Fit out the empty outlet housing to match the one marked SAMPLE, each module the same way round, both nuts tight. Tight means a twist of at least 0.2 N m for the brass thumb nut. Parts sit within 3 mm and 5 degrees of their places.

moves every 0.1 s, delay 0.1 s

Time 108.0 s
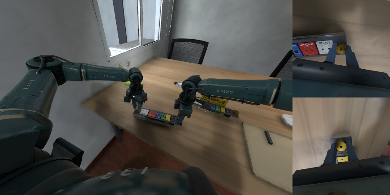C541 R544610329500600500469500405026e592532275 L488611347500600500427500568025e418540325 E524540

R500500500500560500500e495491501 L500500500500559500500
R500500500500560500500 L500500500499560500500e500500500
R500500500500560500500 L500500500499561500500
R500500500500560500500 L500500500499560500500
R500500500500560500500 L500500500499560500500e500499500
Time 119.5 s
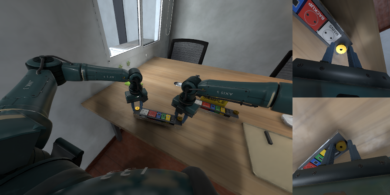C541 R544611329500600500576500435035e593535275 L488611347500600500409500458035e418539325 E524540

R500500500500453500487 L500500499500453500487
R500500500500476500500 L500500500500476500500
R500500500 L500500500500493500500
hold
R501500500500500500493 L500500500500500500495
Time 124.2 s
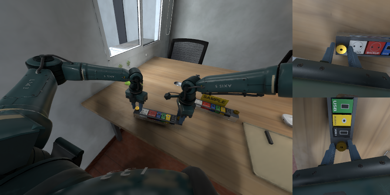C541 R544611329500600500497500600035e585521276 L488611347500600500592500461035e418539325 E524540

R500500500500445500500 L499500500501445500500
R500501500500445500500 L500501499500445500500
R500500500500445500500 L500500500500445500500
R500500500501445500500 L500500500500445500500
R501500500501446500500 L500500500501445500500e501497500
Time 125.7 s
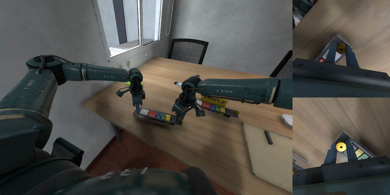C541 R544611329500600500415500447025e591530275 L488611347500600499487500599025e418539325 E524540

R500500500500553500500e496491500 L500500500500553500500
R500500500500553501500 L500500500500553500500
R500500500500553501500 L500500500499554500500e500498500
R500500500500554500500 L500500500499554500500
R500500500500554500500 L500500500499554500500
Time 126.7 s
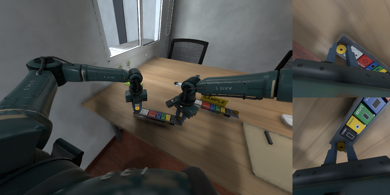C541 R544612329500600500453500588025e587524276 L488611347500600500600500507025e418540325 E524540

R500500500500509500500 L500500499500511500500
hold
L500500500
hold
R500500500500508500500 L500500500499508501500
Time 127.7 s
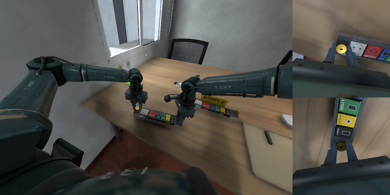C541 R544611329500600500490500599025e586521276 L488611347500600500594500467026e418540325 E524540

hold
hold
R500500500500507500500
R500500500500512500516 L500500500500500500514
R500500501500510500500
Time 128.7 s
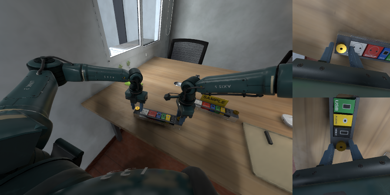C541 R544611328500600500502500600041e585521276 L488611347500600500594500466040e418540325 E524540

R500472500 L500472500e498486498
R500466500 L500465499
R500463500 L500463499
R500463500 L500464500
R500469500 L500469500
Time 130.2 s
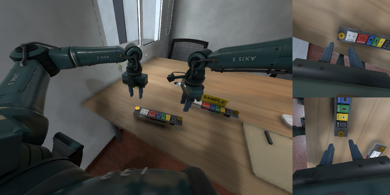C541 R544586329500600500502500600041e586509270 L488586347500600500594500466040e417531323 E524540

hold
hold
hold
hold
hold
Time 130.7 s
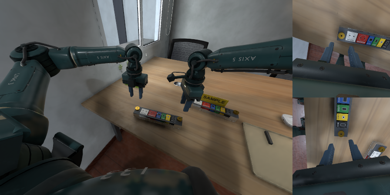C541 R544586329500600500502500600041e586509270 L488586347500600500594500466040e417531323 E524540

done
